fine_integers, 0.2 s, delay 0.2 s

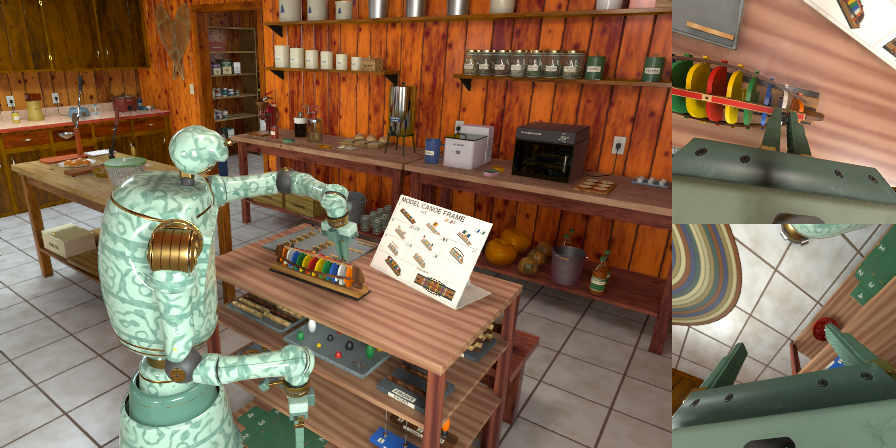R 372 -295 617, 0 0 -100, 0 100 0, 110. L 560 110 933, 17 15 -97, 70 -71 1, 10. Base. Camera 307 -1350 1569, 15 93 -34, 99 -15 0
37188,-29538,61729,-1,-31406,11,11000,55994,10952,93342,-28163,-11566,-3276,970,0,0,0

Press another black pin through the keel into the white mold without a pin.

37175,-29534,61737,-2,-31408,13,11000,55994,10946,92348,-28145,-11559,-3317,6,6,1,0
